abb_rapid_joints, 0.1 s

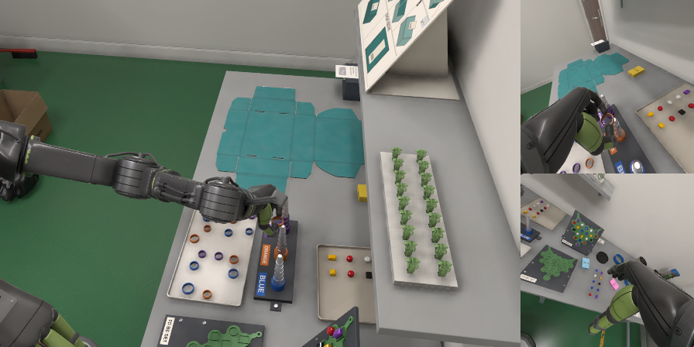R joints 120 36 -81 109 -94 96 -107, 445 -103 333, 0 0 -100, 100 0 0, 96, tips 15 -12 123, 21 106 124, 4 106 125, -13 107 122, -28 104 102. L joints 62 25 -38 73 1 -112 108, 634 356 132, 38 10 -92, 9 -99 -7, 12, tips 17 -27 107, 18 -64 108, 7 -43 69, -10 -41 61, -22 -40 55. Torso joints 348. Base. Camera 787 -288 913, -21 69 -69, 95 30 1
T_ROB_R: MoveAbsJ [119.9,36.1,-81.3,109.3,-94.0,96.2,-107.4], vmax, fine, tool0;
T_ROB_R: g_MoveTo 96.0;
T_ROB_R: Set_thumb [15.0,-12.0,123.1];
T_ROB_R: Set_index [21.1,105.6,124.2];
T_ROB_R: Set_middle [4.0,106.3,125.3];
T_ROB_R: Set_ring [-12.5,106.7,121.6];
T_ROB_R: Set_little [-28.1,104.4,102.2];
T_ROB_L: MoveAbsJ [62.5,25.1,-38.0,73.4,0.5,-112.4,107.8], vmax, fine, tool0;
T_ROB_L: g_MoveTo 11.8;
T_ROB_L: Set_thumb [17.4,-26.9,106.6];
T_ROB_L: Set_index [18.0,-63.8,108.5];
T_ROB_L: Set_middle [6.6,-43.5,68.6];
T_ROB_L: Set_ring [-9.7,-40.8,60.9];
T_ROB_L: Set_little [-21.5,-39.8,55.3];
Set_torso [347.8];
Set_base [0.0,0.0,0.0];

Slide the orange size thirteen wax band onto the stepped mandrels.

T_ROB_R: MoveAbsJ [120.0,36.1,-81.3,109.4,-93.9,96.2,-107.4], vmax, fine, tool0;
T_ROB_L: MoveAbsJ [63.5,23.9,-38.3,70.0,-0.2,-110.8,108.2], vmax, fine, tool0;
T_ROB_L: g_MoveTo 8.7;
T_ROB_L: Set_thumb [17.1,-27.6,105.7];
T_ROB_L: Set_index [17.7,-60.3,106.6];
T_ROB_L: Set_middle [6.5,-43.5,68.7];
T_ROB_L: Set_ring [-9.8,-40.8,61.6];
T_ROB_L: Set_little [-21.2,-39.6,55.6];
Set_base [0.0,-0.1,0.0];
